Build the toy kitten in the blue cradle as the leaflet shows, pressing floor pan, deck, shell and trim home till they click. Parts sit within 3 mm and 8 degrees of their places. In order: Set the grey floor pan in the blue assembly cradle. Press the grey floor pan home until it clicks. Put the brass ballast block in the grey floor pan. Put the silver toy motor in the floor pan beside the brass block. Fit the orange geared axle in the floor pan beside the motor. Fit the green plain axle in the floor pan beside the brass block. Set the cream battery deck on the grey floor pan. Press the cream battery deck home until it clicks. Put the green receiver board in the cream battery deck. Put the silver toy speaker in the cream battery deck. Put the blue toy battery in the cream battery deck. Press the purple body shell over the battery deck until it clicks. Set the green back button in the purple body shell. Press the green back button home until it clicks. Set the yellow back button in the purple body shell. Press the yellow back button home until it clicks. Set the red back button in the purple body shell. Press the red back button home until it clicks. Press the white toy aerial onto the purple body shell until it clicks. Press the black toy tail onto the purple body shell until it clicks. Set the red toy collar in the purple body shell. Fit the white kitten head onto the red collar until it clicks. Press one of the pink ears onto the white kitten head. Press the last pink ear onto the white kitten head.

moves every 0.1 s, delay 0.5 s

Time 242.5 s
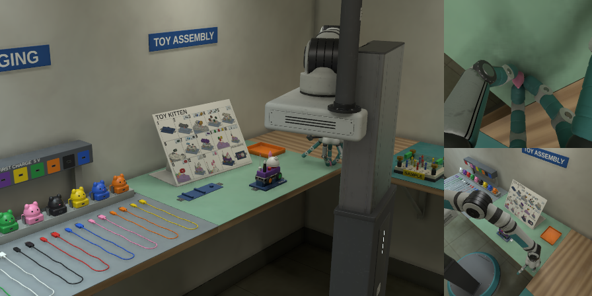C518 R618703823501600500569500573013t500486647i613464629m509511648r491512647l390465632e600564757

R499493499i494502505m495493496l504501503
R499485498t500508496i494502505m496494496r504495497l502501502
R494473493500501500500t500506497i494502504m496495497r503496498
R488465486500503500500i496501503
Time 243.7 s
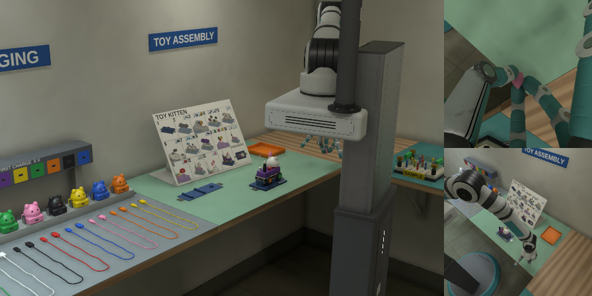C518 R610684814501600500573499568010t500487647i600467640m508511647r492511646l400467640e596540754

R456493463499505501500i499500500m496494496r504495497l504501502
R455496464499508500500t500507497i498501501m497495497r503496498l504501502
R454498465500511500500t500507496i497501502
R454499466500513501500i497501501m496494497r503495497
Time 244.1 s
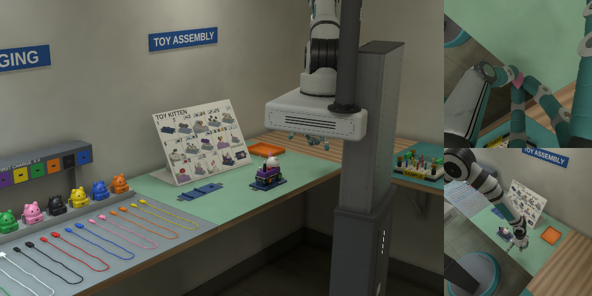C518 R592673800501600500576499565010t500488646i598468641m508510647r492511646l402468641e586523747

R460499468500509501500t500508495m496494496r504494496
R469501472m495493496
R482506483i498501501
R494511493t500506497m496495497r503496498
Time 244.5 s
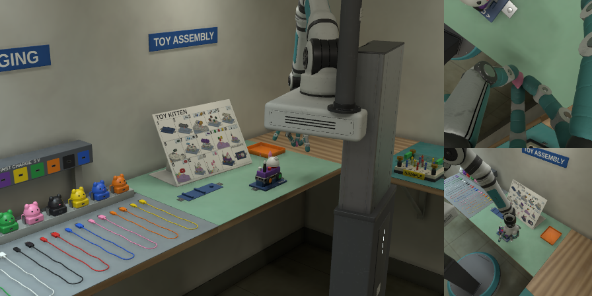C518 R573670785501600500581500559010t500487647i594469643m508510647r492511646l408470644e575515742

R500508499i499500501
hold
Ri501500500m497495497r503495497l499500500
hold
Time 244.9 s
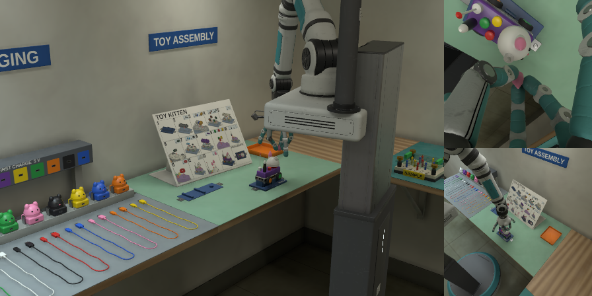C518 R554670771500600500588499548010t500488646i591470644m508510647r492511646l410471645e562512738

hold
hold
R501500499
hold
